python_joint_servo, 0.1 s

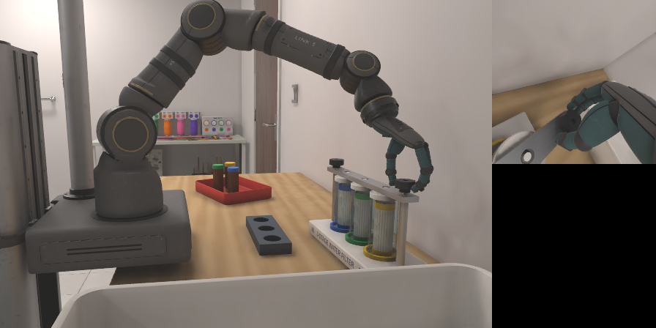R joints -14 33 -38 88 -14 44 64, 538 -203 187, 0 0 -100, 33 -94 -1, 36, tips 11 16 104, 20 64 106, 5 65 106. Torso joints 583. Base. Camera 144 -812 328, 18 97 -16, 98 -19 0
arm.servo_j([-0.252, 0.569, -0.669, 1.541, -0.253, 0.766, 1.115])
arm.gripper.move(0.036)
arm.move_thumb(0.011, 0.016, 0.104)
arm.move_index(0.020, 0.064, 0.106)
arm.move_middle(0.005, 0.065, 0.106)
torso.move(0.583)
base.move(0.000, 0.000, 0.000)

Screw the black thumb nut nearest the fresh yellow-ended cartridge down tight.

arm.servo_j([0.020, 0.399, -0.403, 1.701, -0.147, 0.468, 0.483])
arm.gripper.move(0.037)
arm.move_thumb(0.012, 0.015, 0.104)
arm.move_middle(0.005, 0.064, 0.105)
